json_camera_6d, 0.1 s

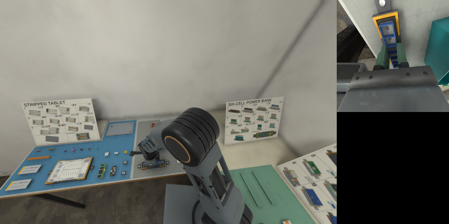R -95 296 661, 1 73 68, -11 -68 73, 21. Base. Camera 1530, 0 -72 -69
{"arm": {"position": [-0.095, 0.296, 0.661], "rotation": [-0.994, 0.084, -0.076, -0.113, -0.679, 0.725], "gripper": 0.021}, "base": [0.000, 0.000, 0.000]}

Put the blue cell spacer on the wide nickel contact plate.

{"arm": {"position": [-0.096, 0.299, 0.664], "rotation": [-0.994, 0.083, -0.076, -0.112, -0.681, 0.724], "gripper": 0.000}, "base": [0.000, 0.000, 0.000]}
